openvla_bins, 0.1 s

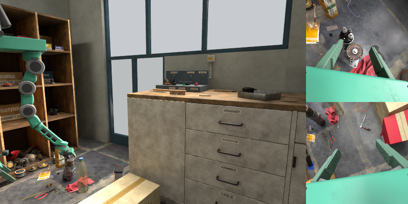R -802 410 1083, 36 74 57, 71 19 -68, 104. L -763 499 1781, -6 59 80, 100 -2 9, 75. Base. Camera 988, -1 -99 -15

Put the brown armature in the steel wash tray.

128 128 128 128 128 128 255 128 135 129 128 128 128 184 128 128 128
